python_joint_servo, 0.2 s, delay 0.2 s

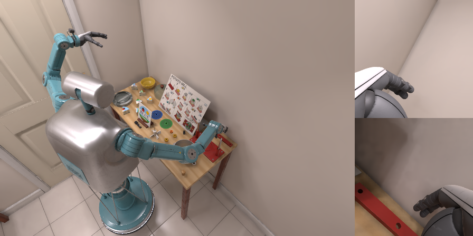R joints 47 42 -29 57 40 -53 17, 608 -486 58, 0 1 -100, 96 -29 -1, 67, tips 15 23 124, 21 105 125, 4 105 125. L joints 73 70 -11 115 80 -75 97, 472 317 605, 52 -79 -34, -84 -55 -1, 96, tips 15 12 123, 21 -106 124, 4 -106 125. Torso joints 339. Base. Camera -273 -678 1211, 56 34 -75, 53 -85 0
right.servo_j([0.818, 0.739, -0.511, 1.001, 0.701, -0.922, 0.292])
right.gripper.move(0.067)
right.move_thumb(0.015, 0.023, 0.124)
right.move_index(0.021, 0.105, 0.125)
right.move_middle(0.004, 0.105, 0.125)
left.servo_j([1.269, 1.222, -0.185, 2.015, 1.400, -1.317, 1.694])
left.gripper.move(0.096)
left.move_thumb(0.015, 0.012, 0.123)
left.move_index(0.021, -0.106, 0.124)
left.move_middle(0.004, -0.106, 0.125)
torso.move(0.339)
base.move(0.000, 0.000, 0.000)

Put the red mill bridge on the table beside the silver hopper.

right.servo_j([0.807, 0.688, -0.518, 0.891, 0.691, -0.824, 0.256])
right.move_index(0.021, 0.104, 0.125)
right.move_middle(0.004, 0.105, 0.126)
